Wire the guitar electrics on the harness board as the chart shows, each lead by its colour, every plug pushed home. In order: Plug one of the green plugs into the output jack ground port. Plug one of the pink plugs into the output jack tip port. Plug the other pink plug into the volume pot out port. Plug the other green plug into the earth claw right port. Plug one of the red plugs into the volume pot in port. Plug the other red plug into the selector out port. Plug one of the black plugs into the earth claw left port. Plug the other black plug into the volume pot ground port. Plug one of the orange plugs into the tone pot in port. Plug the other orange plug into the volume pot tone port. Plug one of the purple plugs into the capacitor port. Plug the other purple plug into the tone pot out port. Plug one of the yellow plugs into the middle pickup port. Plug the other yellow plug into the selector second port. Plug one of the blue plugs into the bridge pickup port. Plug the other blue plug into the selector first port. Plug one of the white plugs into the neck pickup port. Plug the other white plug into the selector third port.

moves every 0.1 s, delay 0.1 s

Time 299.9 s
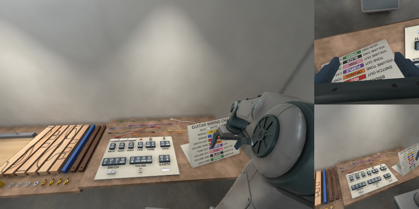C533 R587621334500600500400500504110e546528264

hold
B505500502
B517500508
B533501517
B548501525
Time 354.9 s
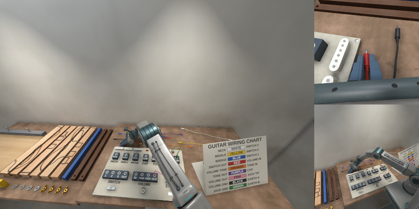C533 R423692391425563482477500597011e493601336

Re520498510
Re523499512
Re522500511
Re523502511
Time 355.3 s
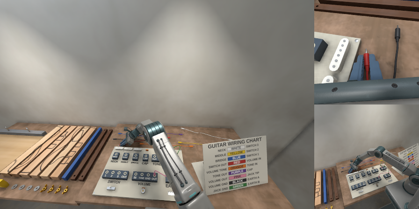C533 R423692391425563482477500597011e499600340

R500501500e523504511
Re523506511
R500500500e522505509
R497489502502500499500e512495503
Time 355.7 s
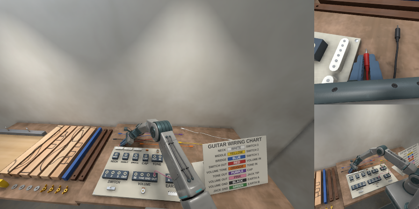C533 R423691391425564482477500597011e508601344

R494475505505500497500
R487465512509499493500
R480466518513498490500
R474472522515497489500
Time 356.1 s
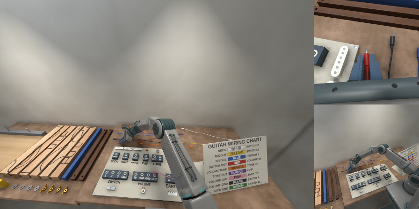C533 R421684393428568486477495597011e509596343

R473477519515497488500
R486482500515497487500
R502487477515496487500
R517491461514496487500
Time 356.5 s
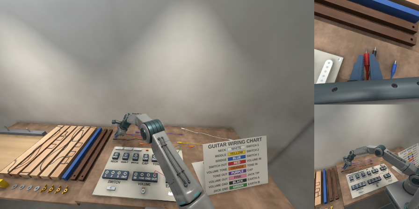C533 R412674398440580498470480593011e496592335

R523495458513496486500
R522497459512496485500
R521498458512495485500
R521497458512495485500
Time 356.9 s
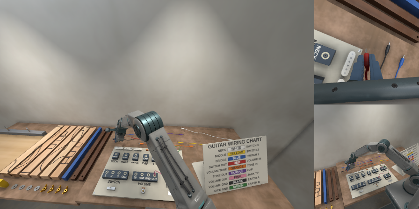C533 R419672383456589512460469586011e493571321

R522498458511495485500
R521497459510495484500
R521498458510495483500
R520498458510495483500
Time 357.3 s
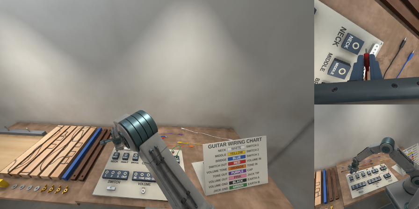C533 R428671366472593524448465578011e486559302

R520498458509495483500
R520498459509495482500
R520498458508495482500
R520498458508495482500
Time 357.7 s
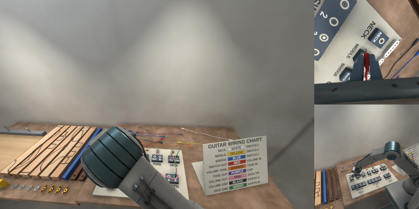C533 R436670350491593535435468569011e478555278

R521498458507496482500
R522500459507496481500
R522501460506496481500
R525504463506496481500
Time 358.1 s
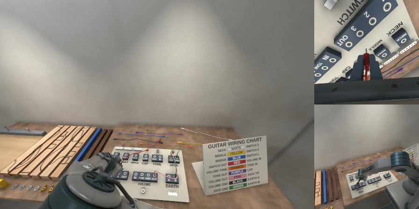C533 R445670333511589544424479561011e473557255

R529506467505496481500
R534510484504497483500
R536513504503498486500
R534514521502499491500
